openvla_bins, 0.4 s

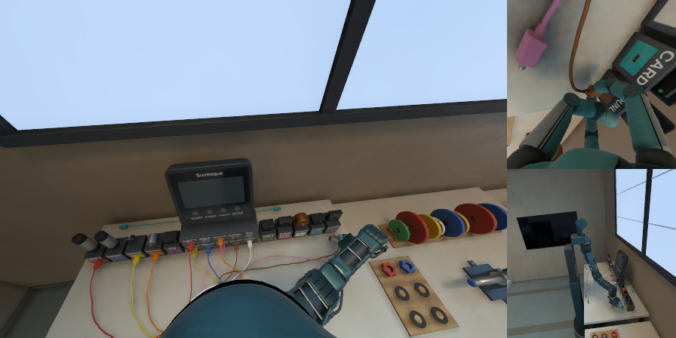R 373 325 760, -7 16 99, -11 -98 15, 25, tips 0 30 106, 12 7 148, -17 10 152. Base. Head -8 45. Camera 805, 0 -70 -71

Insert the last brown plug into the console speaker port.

126 113 142 130 132 129 17 128 128 128 128 128 128 128 128 128 128 128 128 128 128
